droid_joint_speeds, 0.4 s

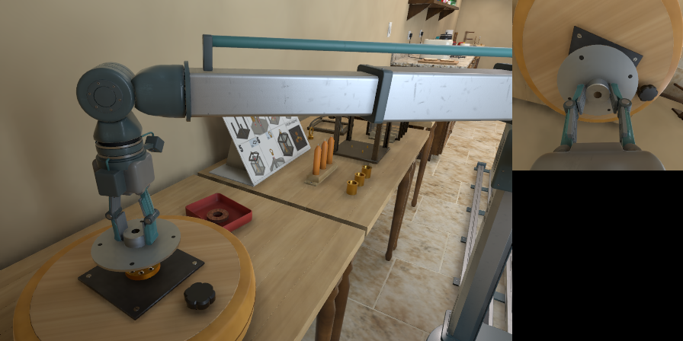R joints 45 92 254 256 0 -93 -67, 738 -682 955, -1 0 -100, -38 92 0, 39. Torso joints 651. Base. Camera 1007 -271 1270, -76 -50 -41, -55 83 0

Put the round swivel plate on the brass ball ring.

[0.00, -0.03, -0.002, -0.002, 0.00, 0.03, 0.00, 0.73, 0.000, 0.000, 0.000, 0.000]
